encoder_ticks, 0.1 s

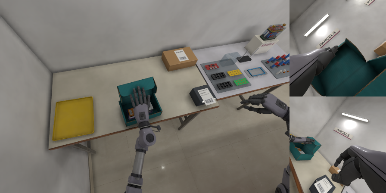R joints 24 24 116 77 -73 -29, 556 -174 1074, 32 52 -79, 41 67 61, 10, tips 15 29 125, 22 64 126, 5 44 74, -11 40 66, -27 38 59. L joints -7 11 95 -99 -26 105, 544 345 925, 77 38 -51, -49 -15 -86, 29, tips 55 -104 74, 30 -142 98, 5 -154 102, -20 -145 98, -44 -119 88. Torso joints 438. Base. Camera 195 296 1634, 48 3 -88, 17 -98 5
2320,2322,3368,2922,1215,1715,10,15,29,125,22,64,126,5,44,74,-11,40,66,-27,38,59,1965,2174,3127,923,1755,3241,29,55,-104,74,30,-142,98,5,-154,102,-20,-145,98,-44,-119,88,438,0,0,2048

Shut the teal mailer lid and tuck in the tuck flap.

2320,2322,3368,2923,1215,1715,11,15,29,125,22,64,125,5,44,74,-11,40,66,-27,38,60,1973,2184,3102,867,1746,3311,29,55,-104,74,30,-141,100,5,-154,102,-20,-145,98,-44,-119,87,438,0,0,2048
